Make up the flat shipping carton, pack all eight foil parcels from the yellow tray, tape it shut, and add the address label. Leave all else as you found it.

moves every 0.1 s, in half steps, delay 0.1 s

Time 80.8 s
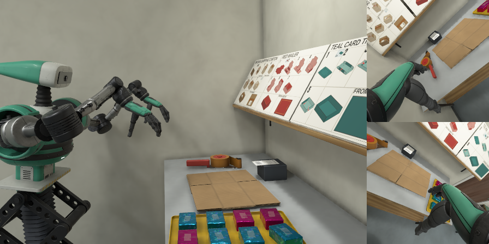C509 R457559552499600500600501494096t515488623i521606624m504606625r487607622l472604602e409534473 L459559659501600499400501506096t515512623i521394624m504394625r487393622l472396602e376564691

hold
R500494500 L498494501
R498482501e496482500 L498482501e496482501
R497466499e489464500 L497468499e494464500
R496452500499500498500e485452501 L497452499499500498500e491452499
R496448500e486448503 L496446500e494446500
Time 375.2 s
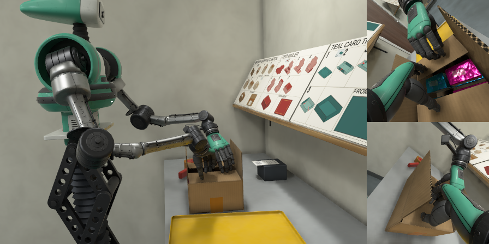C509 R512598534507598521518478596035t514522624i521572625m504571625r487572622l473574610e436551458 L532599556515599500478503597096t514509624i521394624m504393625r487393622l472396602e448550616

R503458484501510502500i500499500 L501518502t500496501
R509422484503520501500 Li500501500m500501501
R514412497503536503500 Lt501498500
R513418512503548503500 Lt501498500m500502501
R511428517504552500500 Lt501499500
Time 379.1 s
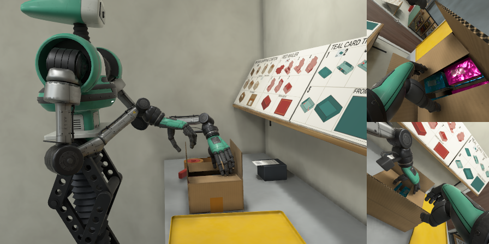C509 R498571535526597500597474502035t515522624i521571625m504571625r487572622l473574610e405563478 L532600556515599500478503597096t516509623i521394624m504394625r487393622l472396602e447550616

hold
hold
hold
hold
hold
Lt499498500m501502500
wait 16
Lm500503500
hold
hold
Lm500502501
hold
Lm500501501
hold
hold
hold
Lm501500500
hold
hold
hold
Lt500499500
hold
hold
Lm500499500
hold
hold
hold
hold
R506520500t500501500i500498500m500499500r500498500
R510538498499500503500t500505500i500495500m500495500r500494500l500496500
R506536498i500495500
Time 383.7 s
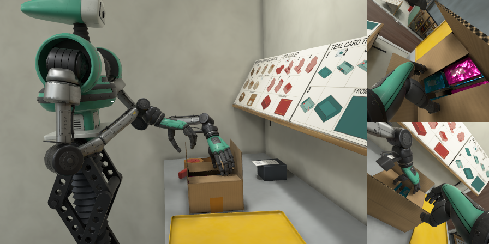C509 R498574535525597500597475503033t515522624i521570625m504571625r487571622l473574610e404563478 L532601556515599500478503597096t515509622i521394624m504394625r487393622l472396602e447550616

R502526499t500504500i500495500m500495500r500494500l500496500
R500516500t500504500i500494500m500495500r500494500l500495500
Rt500504500i500494500m500495500r500494500l500495500
Rt500504500i500494500m500495500r500494500l500495500
Rt500504500i500494500m500495500r500494500l500494500
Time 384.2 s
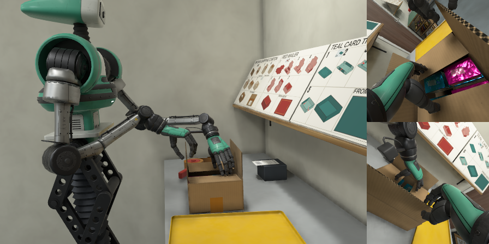C509 R499579535525597500597475503017t515529624i521561626m504562625r487561622l473566610e403563477 L532601556515599500478503597096t515509622i521394624m504394625r487393622l472396602e447550616

Rt500504500i500494500m500495500r500494500l500494500 Lm500499500
Rt500504500i500494500m500495500r500494500l500494500
Rt500504500i500494500m500495500r500495500l500494500
Rt500504500m500495500l500494500
Rt499505500i500497499m500495500r500499499l500495499 Lm500498501
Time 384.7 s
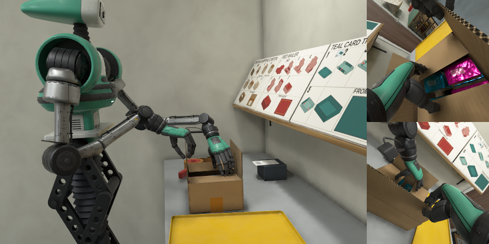C509 R499578535525597500597475503004t516535624i521553626m504555625r487553622l473557610e403563477 L532601556515599500478503597096t515509622i521394624m504394625r487393622l472396602e447550616

Rt500504498i500495498m500499499r500498499l500495499
Rt501515495i499490496m500498498r501497499l500494500
Rt503524490i498485494m500495497r501496498l500496500
Rt503527488i498484493m501494497r501496498l501499500 Lm500498499
Rt503527488i498483493m501494497l501498499
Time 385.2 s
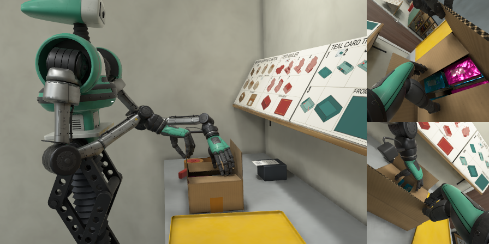C509 R498579535525597500597475503000t515537624i520551626m504552624r488552622l472550610e403563477 L532601556515599500478503597096t515509622i521394624m504394626r487393622l472396602e447550616

Lm500499499
Rm500494497l500498499
Lt501499501
R501502502
R501508502
R498512501
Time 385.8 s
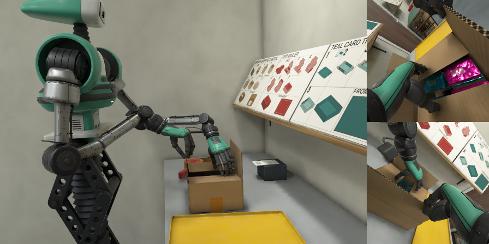C509 R499579535525597500597475502000t516537624i524549625m504551624r488551621l473549609e403563477 L532601556515599500478503597096t516509623i521394624m504393625r487393622l472396602e447550616

R498516501
R503516501501500502500 Lt501500500
R507516502500500506500t503528487i495484492m500496498l501500500
R515518501500500511500
R524520502500500517500
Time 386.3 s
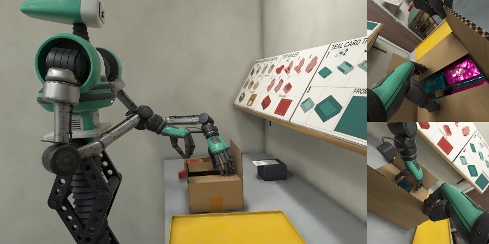C509 R499579535523597500597477503000t516538624i522550626m504551624r488551621l473550609e405563479 L532600556515599500478503597096t515508623i521394624m504393625r487393622l472396602e447550616

R530522501500500523500 Lm501500500
R536526499500500528500
R539528500500502530500t503527488m501494497l501500500
R540530500500502530500
R532530499501502525500
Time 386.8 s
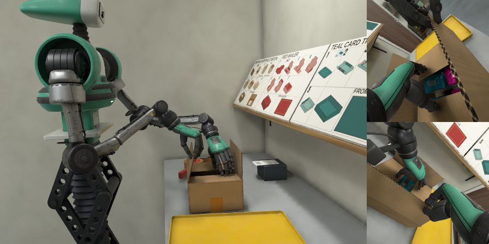C509 R507580535501600499600499503000t515538624i521550625m504551624r488552622l472551609e421563487 L532600556515599500478503597096t515508623i521394624m504393625r487393622l472396602e447550616

R516524498 Lm501500501
hold
hold
hold
hold
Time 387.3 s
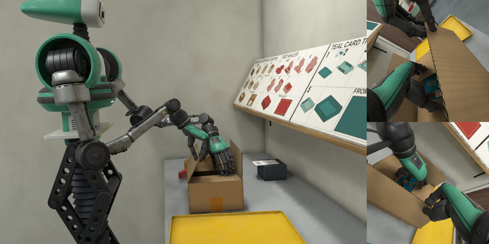C509 R510582535493600499600507503000t515538624i521551626m505552625r488553622l472552609e424563489 L532600556515599500478503597096t515508623i521394624m504393626r487393622l472396602e447550616

hold
Lm500501500
hold
R502518499501502502500 Lt502500500
R512524498500502511500e519496495 Lm501501500
R523532498500502522500e548488493
R530538500501504525500e559484491
R529540498501504525500e557482492 Lm501501500
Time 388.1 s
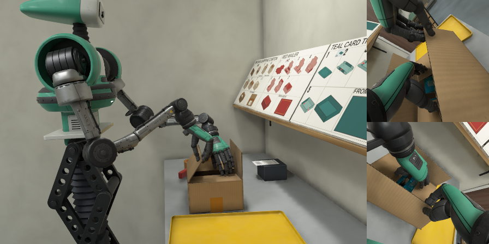C509 R514584536480598500598520502000t515538624i521551626m505552625r487553622l472552609e434560488 L532600556515599500478503597096t516509623i521394624m504394625r487393622l472396602e447550616

R523538498500502523500e550480490
R518536497499502520500e541482491 Lt501499500
R510528498500502511500e522490492
hold
Rt504527488i498479491l501496499 Lm500501500
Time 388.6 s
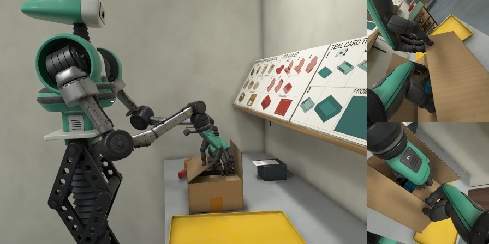C509 R517589536465594500594535502000t515537624i521553626m505552625r487554622l472553610e444556487 L532600556515599500478503597096t516509623i521394624m505394625r487393622l472396602e447550616

Lt500499500
hold
Lm500501500
hold
hold
Li500501500m499501501
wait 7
Rt505527489i497477490r501494497l502496498
hold
hold
Lt500499500m500501500
hold
hold
Lm500501501
Rm500495497r501495498l501497499
hold
hold
hold
hold
hold
Lm501501500
hold
hold
L501504502m500501500
hold
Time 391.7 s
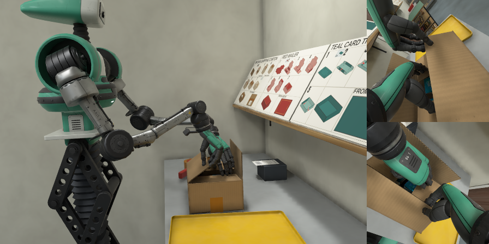C509 R518589536465594500594535502001t515537624i521554627m505552625r488553622l472553610e444556487 L532601556515599500478503597096t516509622i521395624m504393625r487393622l472396602e447550616

hold
R493516498t503514496i499488496m500497499r500497499l501498499 L502474510501498502500t499491503i500510501m500506500r500506500l501504503
R490518497t500499500i500501500m500499500r500499500l500500499e494502485 L503444518501496502500m500511500r500511500l501508505
R493516498m500501500r500501500l500501500e499498479 L494428517497488503500t500494501i500508501m500511500r500510500
R497512499499500496500t500499500i500501500m500502499r500502500l500502500e499498479 L480424510496476506500t500487501i500505502m500501501
R500508500498500490500t500498500i500502500m500503499r500503500l500503500e497498480 L472428504494468507500t501477500i500511502m500502501l500502501
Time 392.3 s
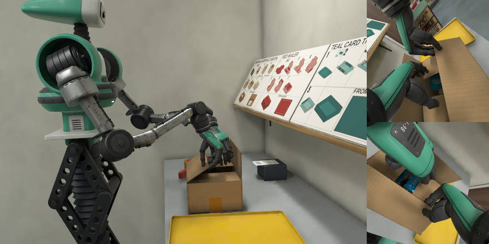C509 R518590535466594500594534502005t515534624i521556627m504553625r488555623l473554609e445555484 L530586559512599500468504595079t515498625i521405626m504404625r487404622l473403606e446550620

R502504499499500485500t500498500m500503500r500503500l500503500e493502477 L469436503495464508500t500502500i500501500m500502500e473514508
R502502499501500480500t501492500i500510498m500509501r500509499l501507500 L473446502495462508500i500497499
R504502499500500477500t501486500i500519496m500512500r500509499l500516500 L477456502493462509500
R504502499500500472500t501483500i500517497m500512500r500512499 L484464508493462509500
R502502499502498465500t500486499i500509499m500509500r500509500l500511500 L490474512493460509500
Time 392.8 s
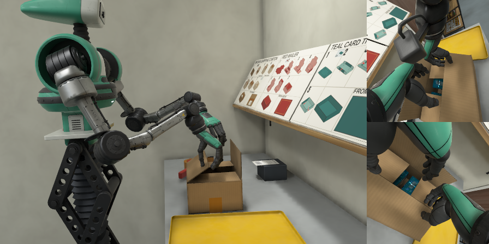C509 R519589535485599500599515502033t515520624i521571624m504566625r488566622l473569609e441557479 L523573560505600497437506577079t515500625i521406626m504406625r487405622l472404607e439553622

R498504501503494456500i500501501r500506500l500505500 L500480517492460507500
R496506501503488450500t500497500 L507484519492462507500
R490516502504484449500t500500501 L520486520489462506500
R483526500506480449500t500502501 L533488520488462502500
R480532499507480450500t501504501e430496449 L544490515488462502500
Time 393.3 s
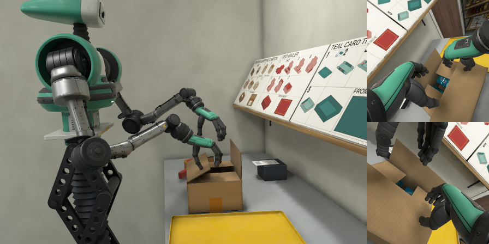C509 R520590536523597503597476510043t515513624i521572625m504571625r488572622l473574609e429559470 L525568565502599489415507551079t515500625i521406626m504406625r487405622l472404607e436555620

R480536499508480452500t500503501 L552494508489462504500
R483536500508482459500 L556502502492462507500e532488482
R483534500509484467500 L555510499493464509500e538482488
R485528501506490476500 L552518496495466510500e538482488
R489528500503494486500 L545528494497470510500e533482492
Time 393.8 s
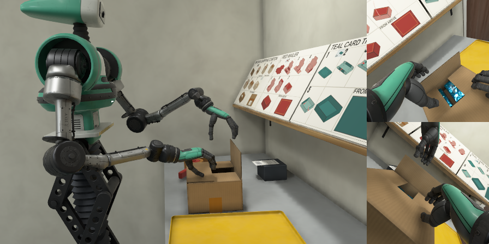C509 R516596536557580516578441521031t514526623i521572625m504571625r488572622l473574609e409559463 L540569565500598480401503515079t515500625i521406626m504406625r487405622l472404607e445552614

R496526501t502490502 L529542498500482504500e517488504
Rt503486503 L513550500501492502500e496500508
Rt504482503 L490536502
Rt504479503 L472516500
Rt505477503 L457508499
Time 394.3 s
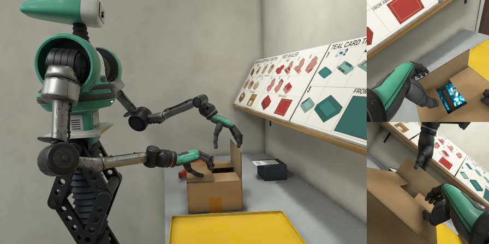C509 R515597536559579518576438522026t513530622i521572625m504571625r488572622l473574609e407559464 L540578565499598480400500506079t515500625i521406626m504406625r487405622l472404607e444552616

Rt505476503 L448514498
Rt506475503 L444526499498502501500i500501500
Rt506474503 L444540498
Rt507473503 L450552497i500504500m500503500
Rt507472503 L459560498m500504500r500502500
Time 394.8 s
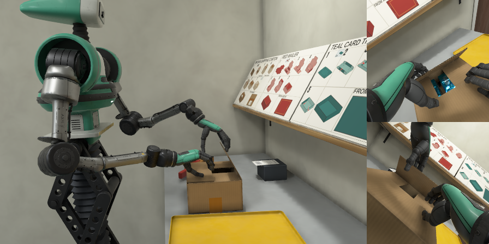C509 R515596536559579518576438522028t514529622i521572625m504571625r488572622l473574609e407559464 L527583564501598479400502506082t515500625i521403625m504403625r487404621l472404607e434557619

Rt508472502 L470564499i500504500m500504500
Rt508471502 L480564499m500504501r500502500
Rt508470502 L492558501i500500501m500504501
Rt508469501 L498550501i500498500r500500501
Rt509468501 L502532499r500499500
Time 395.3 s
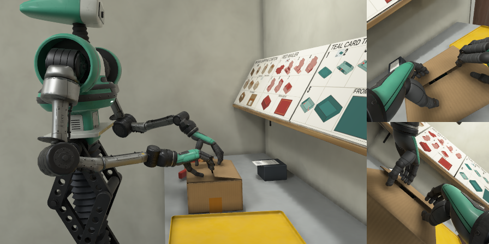C509 R515596536560578518575438522029t514527623i521572625m504571625r488572622l473574609e408559464 L521596564500598479400502506078t515500625i521407626m504407625r487406621l472404607e425559621

Rt509467501
Rt509466500 Lm499500501
Rt509464500
Rt509464500 L504502500500500500500t500501499m500500502
Rt509464499 Lm500499502
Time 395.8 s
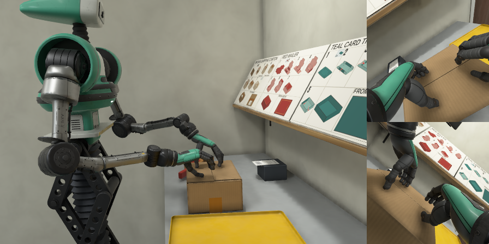C509 R516596536560578518575438522031t515525623i521572625m504571625r488572622l473574609e408559464 L522597564502598480400503506079t515500625i521406625m504408625r487405621l472404607e424560620

Rt509464499
Rt509463499 Lm500497501
Rt510463498 L503502501500500500500
Lm500496500
Rt511464498
